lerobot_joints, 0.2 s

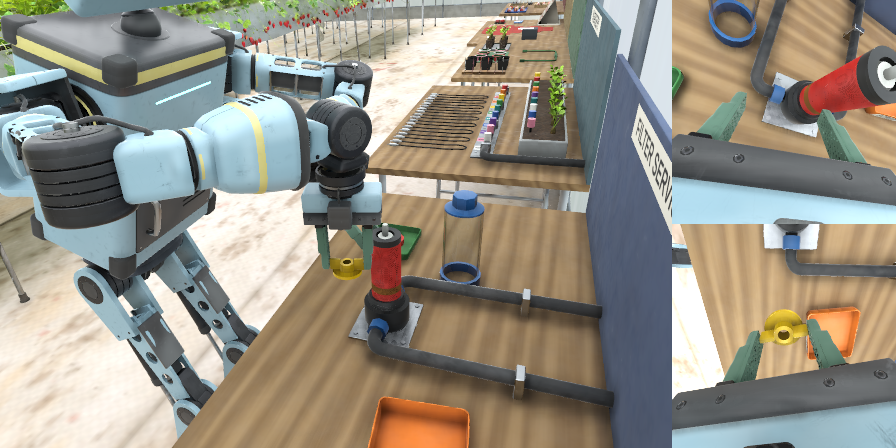R joints 115 35 -96 91 -85 87 -48, 528 -182 248, 0 0 -100, 97 24 0, 53. L joints 99 27 -105 119 29 -78 -66, 483 55 154, 66 -11 -74, 8 -97 22, 84. Torso joints 465. Base. Camera 764 -761 648, -35 81 -47, 93 36 -7
{"right_j1.pos": 114.7, "right_j2.pos": 35.0, "right_j3.pos": -96.2, "right_j4.pos": 91.2, "right_j5.pos": -85.5, "right_j6.pos": 87.0, "right_j7.pos": -48.2, "right_grip.pos": 48, "left_j1.pos": 99.0, "left_j2.pos": 27.3, "left_j3.pos": -105.0, "left_j4.pos": 119.4, "left_j5.pos": 29.4, "left_j6.pos": -77.8, "left_j7.pos": -66.1, "left_grip.pos": 77, "t1.pos": 465.1, "forward.pos": 0.0, "left.pos": 0.0, "turn_left.pos": 0.0}

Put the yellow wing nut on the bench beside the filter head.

{"right_j1.pos": 111.3, "right_j2.pos": 39.0, "right_j3.pos": -98.8, "right_j4.pos": 92.8, "right_j5.pos": -88.7, "right_j6.pos": 82.5, "right_j7.pos": -28.4, "right_grip.pos": 41, "left_j1.pos": 98.5, "left_j2.pos": 19.9, "left_j3.pos": -112.7, "left_j4.pos": 116.6, "left_j5.pos": 16.7, "left_j6.pos": -78.4, "left_j7.pos": -69.1, "left_grip.pos": 77, "t1.pos": 464.3, "forward.pos": 0.0, "left.pos": 0.1, "turn_left.pos": 0.0}
